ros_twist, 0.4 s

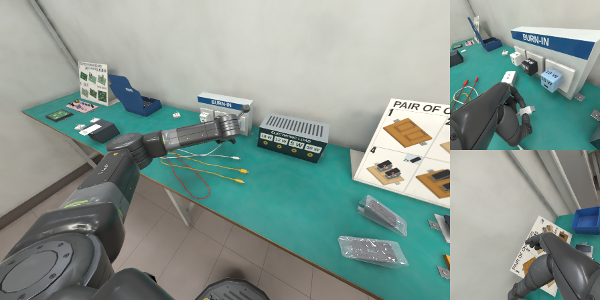R 538 -289 432, 86 45 -24, 41 -89 -18, 96, tips 15 -12 123, 21 106 124, 4 106 125, -13 107 122, -28 104 102. L 612 304 60, 41 -14 -90, -32 -95 0, 4, tips 16 -33 106, 18 -59 109, 6 -45 63, -10 -43 56, -22 -42 51. Base. Head 28 37. Camera 129 41 507, 63 38 -68, 47 -88 -6

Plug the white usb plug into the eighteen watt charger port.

right_twist: {linear: {x: 0.000, y: -0.001, z: 0.000}, angular: {x: 0.00, y: 0.00, z: 0.00}}
right_gripper: {position: 0.096}
right_thumb: {thumb_x: 0.000, thumb_y: 0.000, thumb_z: 0.000}
right_index: {index_x: 0.000, index_y: 0.000, index_z: 0.000}
right_middle: {middle_x: 0.000, middle_y: 0.000, middle_z: 0.000}
right_ring: {ring_x: 0.000, ring_y: 0.000, ring_z: 0.000}
right_little: {little_x: 0.000, little_y: 0.000, little_z: 0.000}
left_twist: {linear: {x: 0.021, y: 0.032, z: 0.005}, angular: {x: -0.01, y: -0.01, z: 0.59}}
left_gripper: {position: 0.000}
left_thumb: {thumb_x: 0.000, thumb_y: 0.000, thumb_z: 0.000}
left_index: {index_x: 0.000, index_y: 0.000, index_z: 0.000}
left_middle: {middle_x: 0.000, middle_y: 0.000, middle_z: 0.000}
left_ring: {ring_x: 0.000, ring_y: 0.000, ring_z: 0.000}
left_little: {little_x: 0.000, little_y: 0.000, little_z: 0.000}
cmd_vel: {linear: {x: 0.000, y: 0.000}, angular: {z: 0.000}}
head: {pan: 0.00, tilt: 0.00}
